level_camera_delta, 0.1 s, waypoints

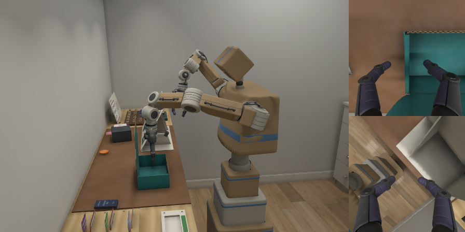R 14 505 1635, -16 97 -20, -77 1 64, 50, tips 0 -34 146, 0 33 147. L -128 632 1304, 0 100 1, 14 1 -99, 72, tips 0 45 146, 0 -44 146. Base. Camera 693, -1 30 95, 100 3 0

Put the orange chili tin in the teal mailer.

R501500500500501500501t500500500 L504446491497536506501t500500500i500499500 B500499500
